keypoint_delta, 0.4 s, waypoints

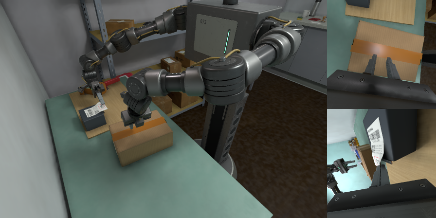R -363 595 818, 47 50 -72, -27 86 42, 0. L -133 530 561, -19 90 38, 89 0 45, 28. Base. Camera 695, -1 62 78, 100 2 0

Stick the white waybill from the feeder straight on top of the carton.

R504422498501498499501498499 L501500500 B500500500
